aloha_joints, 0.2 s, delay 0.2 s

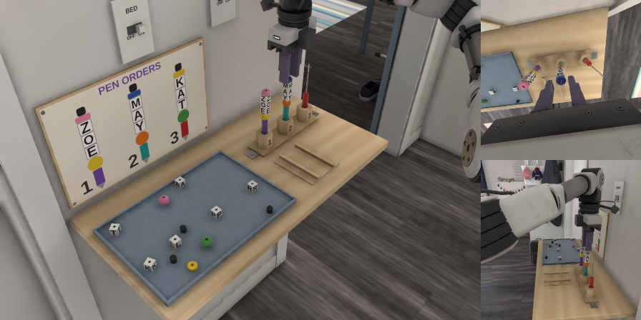R joints 60 104 -74 106 -72 101 -133, 696 -36 168, 0 0 -100, 5 -100 0, 29. Torso joints 558. Camera 170 684 670, 52 -56 -65, -73 -68 -1
[1.048, 1.811, -1.293, 1.855, -1.258, 1.757, -2.318, 0.26, 0.558]

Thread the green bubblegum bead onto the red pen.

[0.953, 1.862, -1.268, 1.890, -1.193, 1.757, -2.163, 0.26, 0.558]
